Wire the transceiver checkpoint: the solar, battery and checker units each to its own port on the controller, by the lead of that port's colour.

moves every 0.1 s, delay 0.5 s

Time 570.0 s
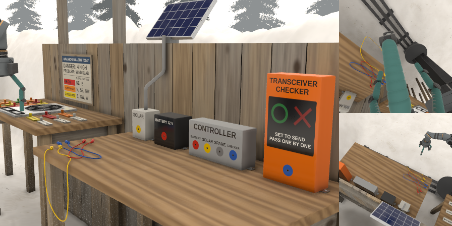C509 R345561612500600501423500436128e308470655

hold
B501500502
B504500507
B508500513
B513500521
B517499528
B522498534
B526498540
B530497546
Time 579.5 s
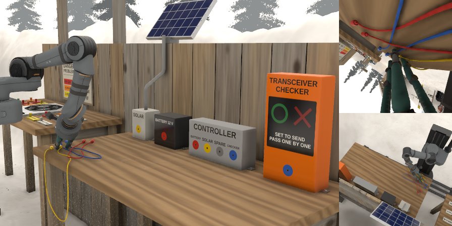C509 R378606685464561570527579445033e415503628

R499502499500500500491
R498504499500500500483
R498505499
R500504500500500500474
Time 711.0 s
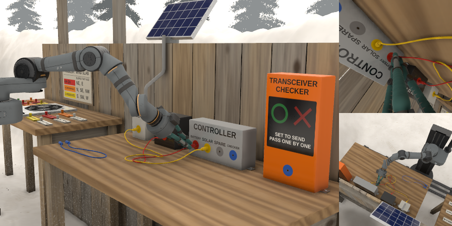C509 R514599648562562548451579462009e428512626

R512497518
R513497519
R514498520503499497500
hold
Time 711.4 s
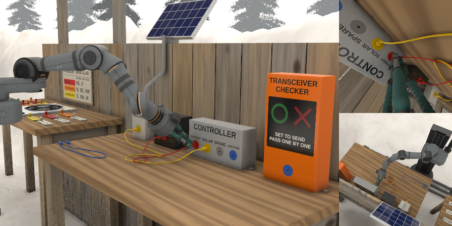C509 R515598649562562548451578462009e429511627

R514498519
R511498515
R507498511
R504499506
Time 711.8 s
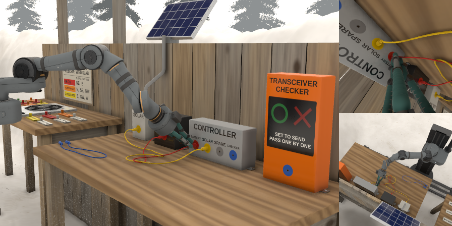C509 R515598649561564547449577461009e430511628

R501499503
R500499502
hold
hold
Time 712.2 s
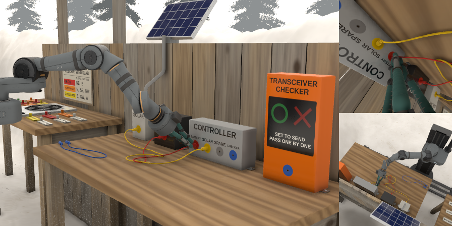C509 R515598649561563547450577462009e429511628

hold
hold
hold
hold
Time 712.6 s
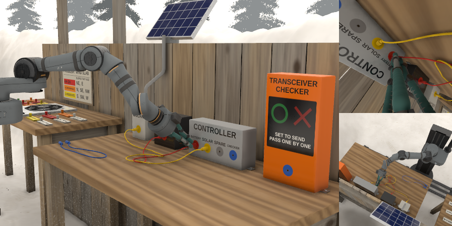C509 R515598649562561549452579463009e429511627

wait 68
R500499502500500500514
hold
R500500501
hold
hold
hold
R499499499500500500505
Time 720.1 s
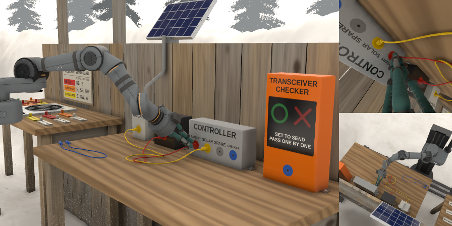C509 R515598649562561549452579463013e429511627

R495495498
R486490497500499500517
R472485498500498500500
R459484502500496500521
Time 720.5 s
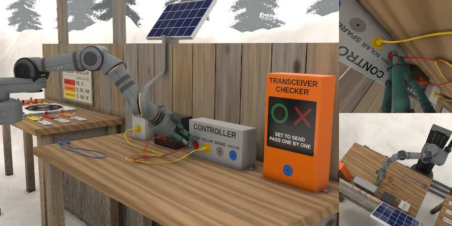C509 R515598649562561549452579463023e429511627

R451487507500491500500
R447491510500486500517
R447494512500483501500
R447496514500481501500
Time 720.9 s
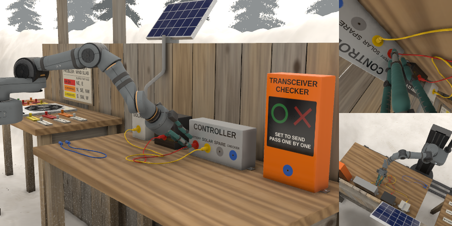C509 R512596649562561549452579463034e427509627

R446497516500479501500
R446499515500479501500
R446500515500480501500
R446500516501480501500
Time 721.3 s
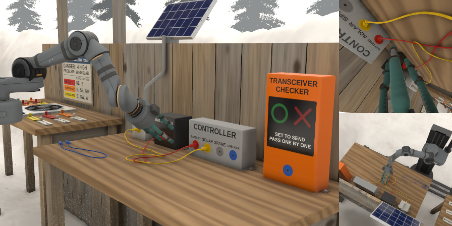C509 R490589652555561557458579456061e418498626

R446501517501479501500
R446502517500479501500
R447503517500480501500
R447503518500480501500
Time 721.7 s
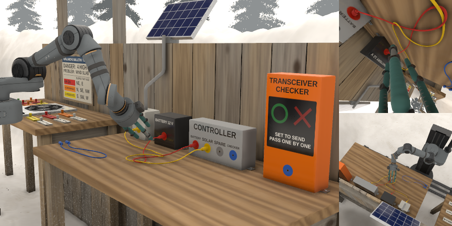C509 R470588658540561568470579446061e413493623

R446503518500479501500
R447504518500479501500
R447505518500480500500
R447506519500480500500
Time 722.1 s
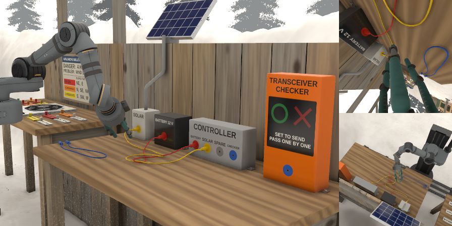C509 R445588666516561577489579440061e410490623

R448506519500480501500
R449507519499480501500
R449508520499481501500
R450509521500483500500
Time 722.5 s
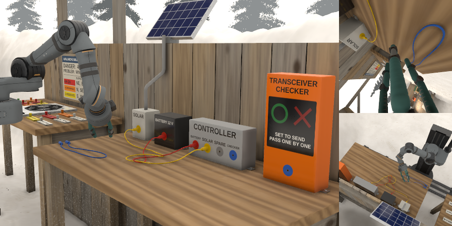C509 R422590674493561579506579439061e409489626

R451510522500487500500
R455511521500491500500
R464513520
R475512517
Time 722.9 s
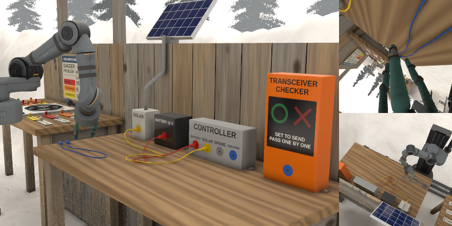C509 R400592682471562573523579443061e409489633

R486510512
R494507507
R499504503
hold
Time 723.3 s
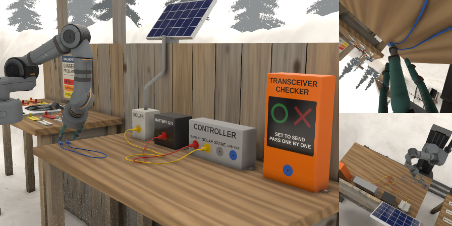C509 R380597692460561568533579448061e407492642

R500500500
hold
hold
hold
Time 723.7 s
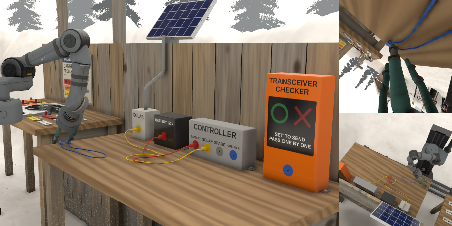C509 R375601697459561568533579448061e406496646

hold
R500500501500500500466
R499502502
R499504503499500501500
R499504504
R499504504500501500500
R499504504
R499504503500501500500
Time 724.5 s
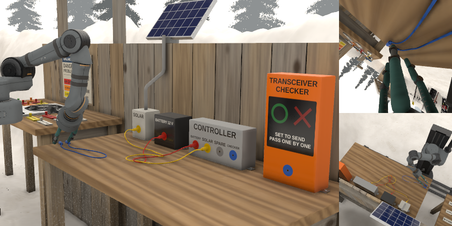C509 R375601697459561568533579448059e406496646

R499504504
R500504504
R500504504
R500504503
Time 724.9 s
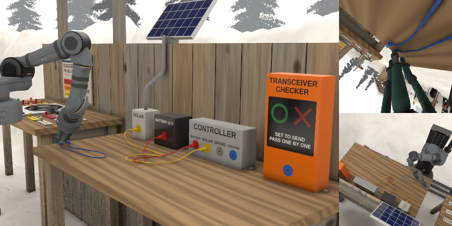C509 R374603699459562568532579447027e407498648

R500504503
R500504504
R500504504
R500505504
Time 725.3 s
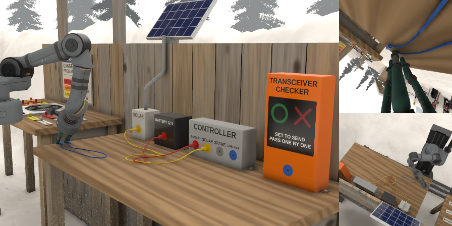C509 R374605700460562568531579447027e407500649

R500505504
R500500500
hold
hold
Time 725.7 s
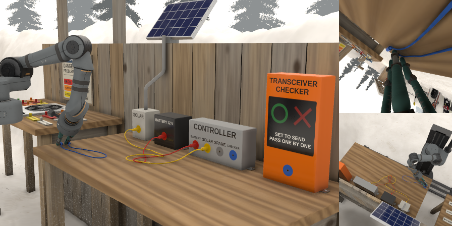C509 R374606702459561568531579447027e407502651

hold
hold
hold
R500502500500500500490
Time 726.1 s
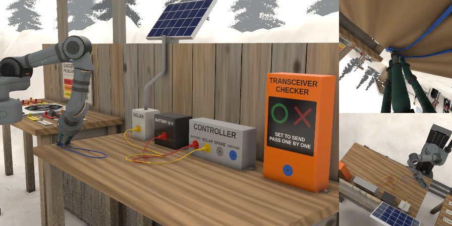C509 R374607702459562567531579447026e407502652

R500503500500500500474
R500504500
hold
hold
R500501500
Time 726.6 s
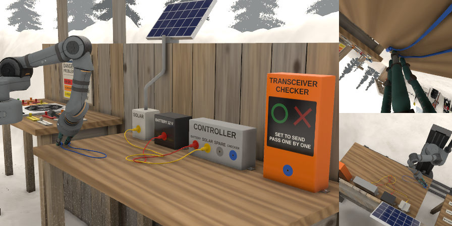C509 R374607702459562568531579447027e407502651

hold
hold
R500499500
R500496499
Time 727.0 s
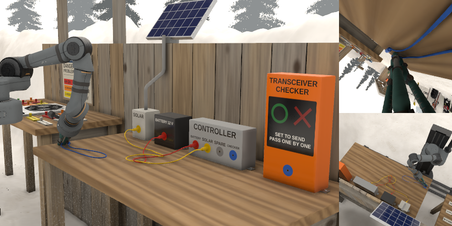C509 R374608702459562568531579447011e407503651

R497487495
R494479490
R493474487
R492473487
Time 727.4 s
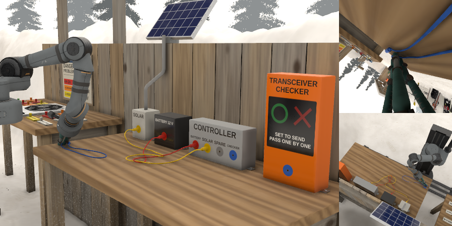C509 R374608702459561568531579447009e407503651

R494479490
R496486493
R498493497
R499498499
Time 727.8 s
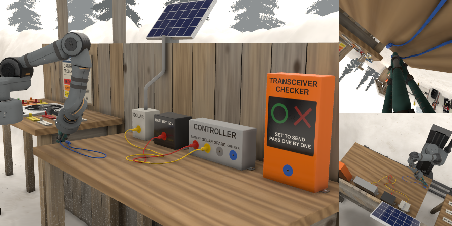C509 R373603700460562568532578447009e405497649

hold
hold
hold
hold
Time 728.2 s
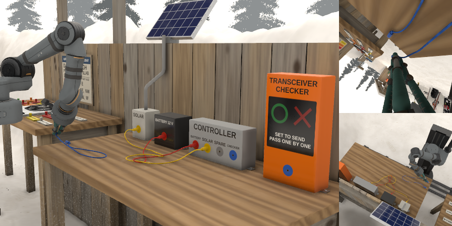C509 R370593695460562568532579447009e401488645

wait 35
B500496500
B500489500
B500480500
B500470500
B499462500
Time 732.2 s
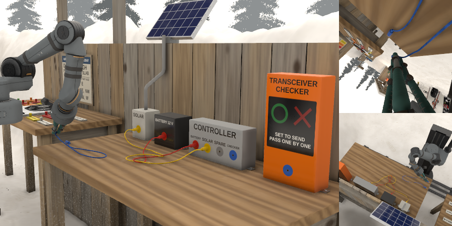C509 R370593695460562568531579447009e401488644

B499454499
B500447499
B499442500
B499437500
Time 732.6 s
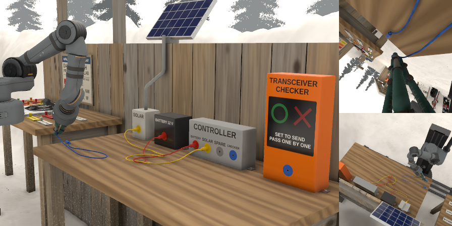C509 R372593692460562567532579447009e404488641

B500434499
B499431499
B499430500
B499430500
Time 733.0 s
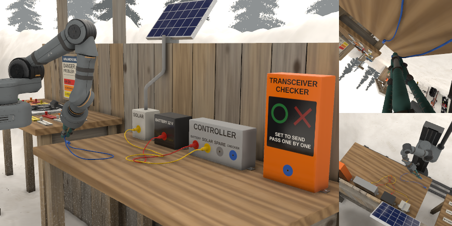C509 R387593674460562568531579447009e416488626

B499432499
B500435499
B500439500
B499444500
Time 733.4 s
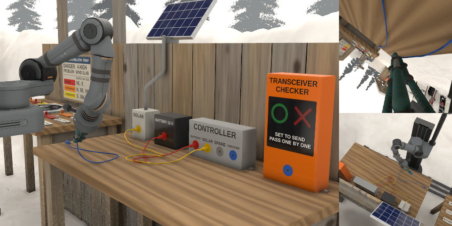C509 R405593652460562568531579447009e434488604

B499450500
B500457500
B500465500
B499473499
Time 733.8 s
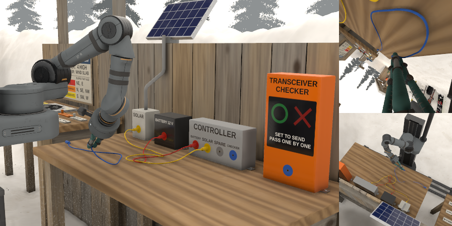C509 R423593629460561568531579447009e453488580

B500482499
B500492500
hold
hold
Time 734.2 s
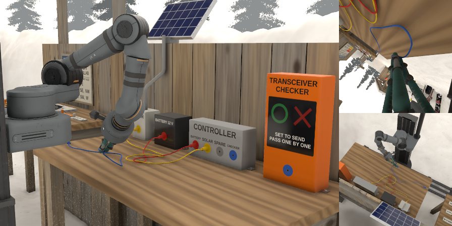C509 R436593612460561568531579447009e467488563

hold
hold
hold
hold
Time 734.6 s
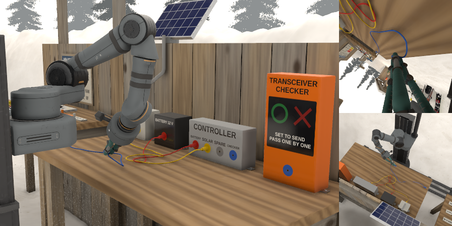C509 R440593607460561568531579447009e472488556

hold
hold
hold
hold
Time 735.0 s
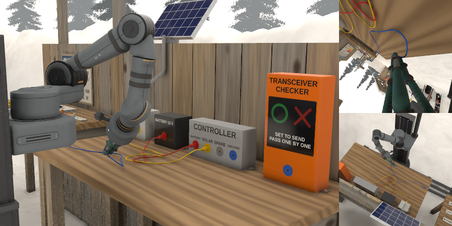C509 R440593607460562568531579447009e471488557

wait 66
R505500495
R511500489
R522499480500501500500
R532499472500503500500
R539499468500508500500
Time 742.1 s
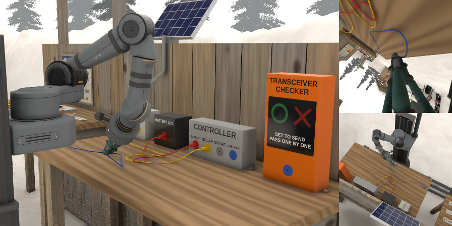C509 R440593607460562568531579447009e472488556

R542499467500512500500
R544499468500516500500
R545500470500518500500
R546500472500519500500
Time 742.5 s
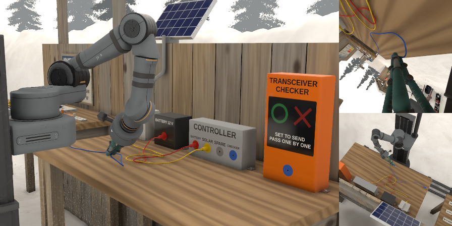C509 R443593604460562568531579447009e473488553

R547500473500519499500
R548500474500519499500
R549500475500520499500
R550500476500520499500
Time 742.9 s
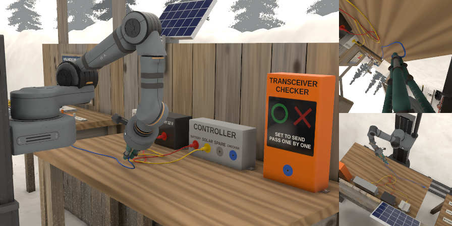C509 R463592589472562573522579442009e476488539

R550500478500520499500
R551500479500520500500
R552500480500519500500
R552500482500519499500
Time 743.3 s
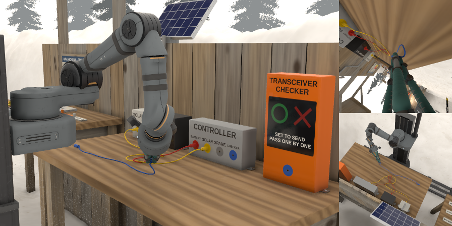C509 R483592576493562579505579439009e476490528

R553501484500520499500
R553502486500520499500
R554502488499520499500
R554502490499520499500
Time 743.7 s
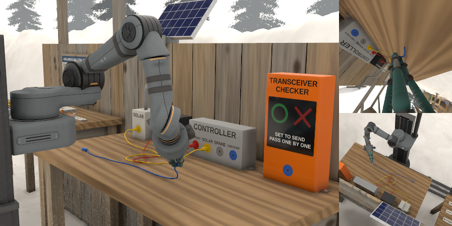C509 R504592566515561577487579440009e477492523

R555502492500520499500
R555503495500519499500
R555504498499518499500
R554505503499514499500
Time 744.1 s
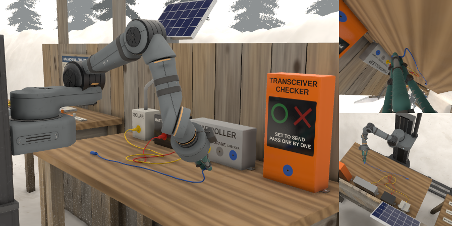C509 R527593558536561571471579446009e480495523

R551505508499510500500
R544506510
R534506512
R522504510500501499500
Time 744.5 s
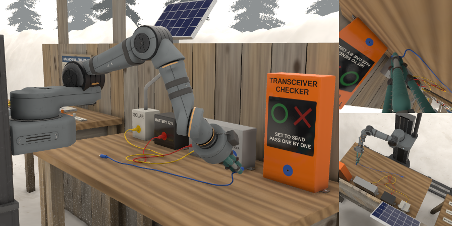C509 R550594554554561558458579456009e484499528

R513502508
R505501505
hold
R500500500
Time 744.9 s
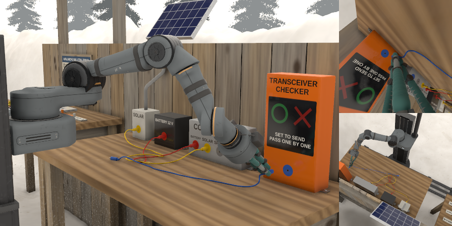C509 R572597556561562549451579462009e493505535

hold
hold
hold
hold
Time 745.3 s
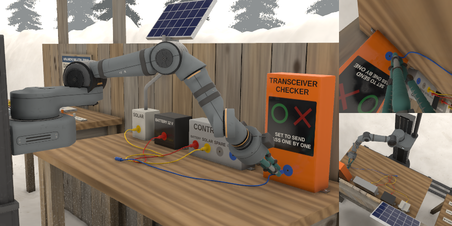C509 R578598559562561549451579463009e496508537

hold
hold
hold
hold
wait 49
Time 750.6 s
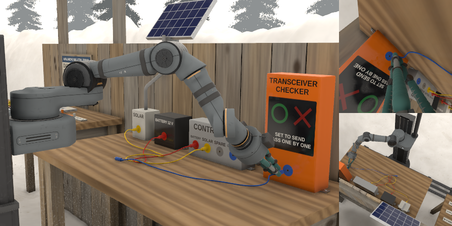C509 R578598559562561549451579462009e496508538

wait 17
R501500501
R502499502
R503498503500501500500
R503497504
R503498504500501499500
R503499504
R503500503
R504501502
R504503501
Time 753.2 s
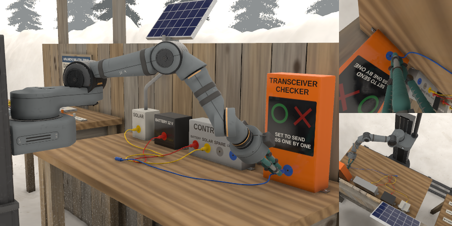C509 R579597559562561548451579463009e496508538

R504503501
R504504501
R504504501
R504503501
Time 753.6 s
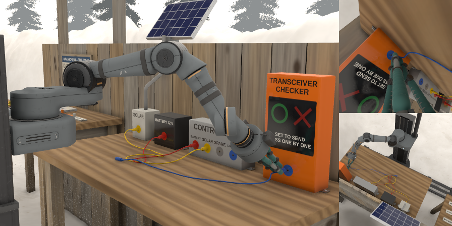C509 R580597561563561548452579463009e496508540

R504504501
R500500500
hold
hold
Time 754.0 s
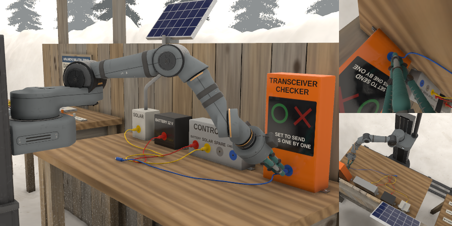C509 R582598561563561548452579463009e497510540

hold
R500500500
hold
hold
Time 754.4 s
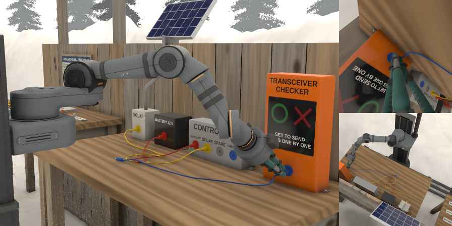C509 R583599561563561548452579463009e498511540

R500498501
R500496502
R502496505
R504497507
R507498511
R510498513
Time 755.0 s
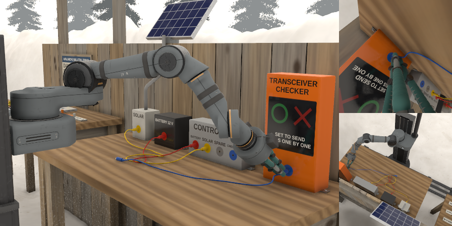C509 R583599561563561548452579463009e498511540

R512498516
R513498518
R513498519
R514498520
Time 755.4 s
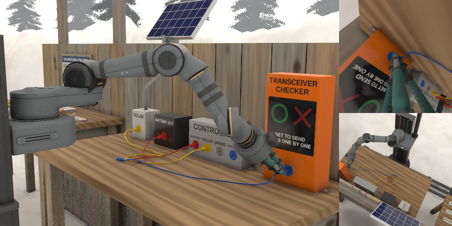C509 R583598562563562547451579463009e498510541

hold
R513498519
R510498515
R507498511
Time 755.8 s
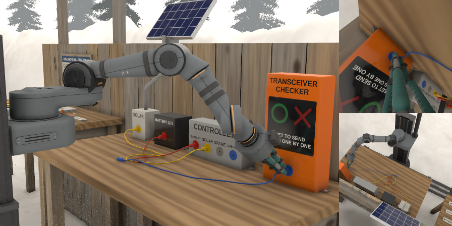C509 R584598563562563546450578462009e499510542

R504499507
R500499503
R500499502
hold
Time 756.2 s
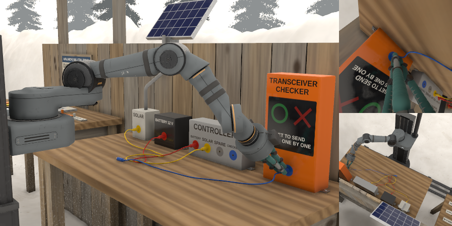C509 R584598563562564546449577462009e499509542

hold
hold
hold
hold
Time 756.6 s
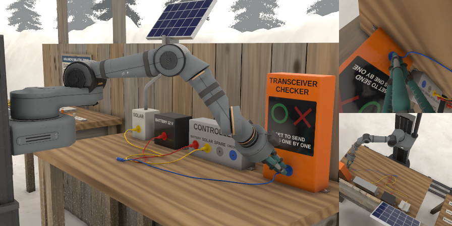C509 R584598563563562547450578463009e498510542

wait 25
R500499501
hold
hold
hold
hold
hold
hold
hold
hold
hold
hold
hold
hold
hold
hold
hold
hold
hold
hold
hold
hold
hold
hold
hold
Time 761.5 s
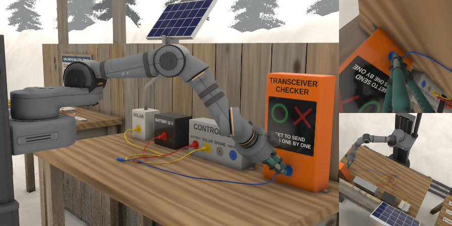C509 R584598563563561547451579463009e498510541

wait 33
R500499501500500500514
hold
R500500501
hold
hold
hold
R498498499500500500505
R493494497
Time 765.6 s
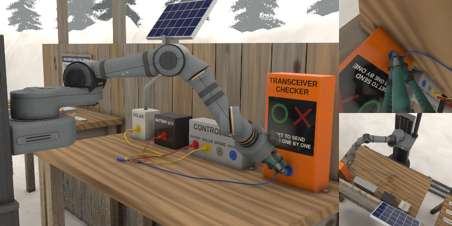C509 R584597563563561547451579463019e498510542

R483488498500499500518
R469484503500497500500
R458484510500494500520
R453487515500488500500
